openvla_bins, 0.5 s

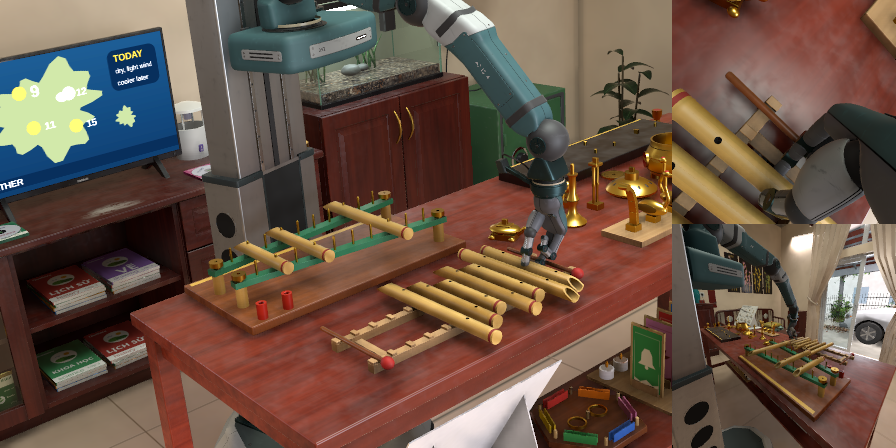R 368 73 1771, -40 91 -3, 70 33 63, 8, tips 15 30 124, 15 62 125, 6 44 69. Base. Camera 1551, -10 -93 -36

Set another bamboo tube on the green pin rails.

125 102 118 128 128 128 0 128 128 128 128 128 128 128 128 124 128 128 128
